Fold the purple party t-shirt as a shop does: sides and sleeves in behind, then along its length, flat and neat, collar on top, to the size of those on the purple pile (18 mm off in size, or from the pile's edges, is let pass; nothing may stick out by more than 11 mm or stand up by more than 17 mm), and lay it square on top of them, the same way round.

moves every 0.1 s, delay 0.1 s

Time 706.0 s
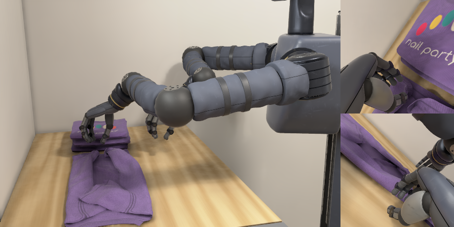C513 R489584543475597495409475466021t515529624i521565625m504565625r487565622l472568609e520535636 L438589551484599497595514472021t515471624i521436626m504435625r488434622l472433609e500546470

hold
hold
hold
L498498499499501500500
L496496498499504500500
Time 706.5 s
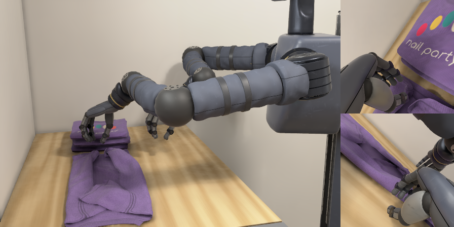C513 R489584543475597495409475466021t515529624i521565625m504565625r487565622l472568609e520535636 L438589551484599497595514472021t515471624i521436626m504435625r488434622l472433609e500546470

L495493496499507499500
L494492494499509499500
L492491494499511499500
L491491494498513499500
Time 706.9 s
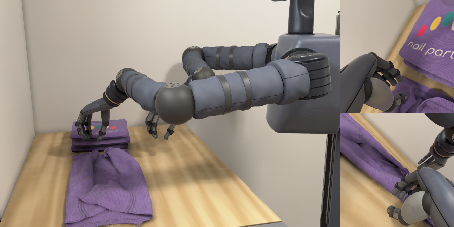C513 R489584543475597495409475466021t515529624i521565625m504565625r487565622l472568609e520535636 L436586549485599497591513462021t515471624i521436626m504435625r488434622l472433609e500544468

L490491493498513499500
L490492493498513499500
L490494493499513499500
L491495493499513500500
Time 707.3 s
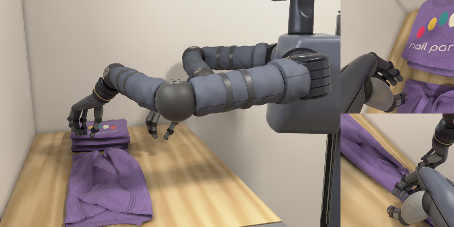C513 R489584543475597495409475466021t515529624i521565625m504565625r487565622l472568609e520535636 L431582546486599496582509444021t515471624i521436626m504435625r488434622l472433609e501542466

L491495493498513500500
L491495494498513500500
L491496494498514499500
L491497494498514499500
